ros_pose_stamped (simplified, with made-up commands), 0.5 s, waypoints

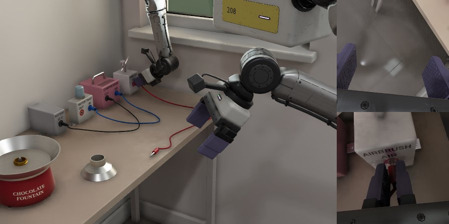R -11 -693 58, 28 -77 -57, -94 -35 0, 12. L 478 261 333, 46 -40 -79, -46 -87 17, 94. Base. Camera 1053 905 769, -55 -73 -41, -79 61 -2
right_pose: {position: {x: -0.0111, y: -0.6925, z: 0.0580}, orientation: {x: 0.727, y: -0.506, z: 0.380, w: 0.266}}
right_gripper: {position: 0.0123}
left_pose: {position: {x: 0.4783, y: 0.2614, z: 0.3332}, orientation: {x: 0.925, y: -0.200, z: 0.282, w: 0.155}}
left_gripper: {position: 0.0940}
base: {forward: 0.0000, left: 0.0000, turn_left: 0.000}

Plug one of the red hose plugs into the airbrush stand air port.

right_pose: {position: {x: -0.0004, y: -0.7096, z: 0.0633}, orientation: {x: 0.723, y: -0.500, z: 0.391, w: 0.271}}
right_gripper: {position: 0.0004}
left_pose: {position: {x: 0.4805, y: 0.2549, z: 0.3327}, orientation: {x: 0.925, y: -0.200, z: 0.284, w: 0.158}}
base: {forward: 0.0001, left: -0.0002, turn_left: 0.000}
